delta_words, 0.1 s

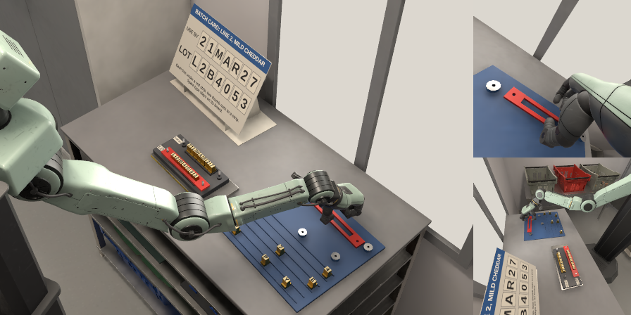R 295 1424 1090, 0 100 -1, 82 0 57, 24, tips 22 26 129, 23 86 130, 8 53 90, -13 48 80. Camera 2249, 0 73 68, 100 0 0

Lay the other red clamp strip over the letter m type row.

R left 1 down 15 tipaway 0 close 1t500500499m500500499r500500500
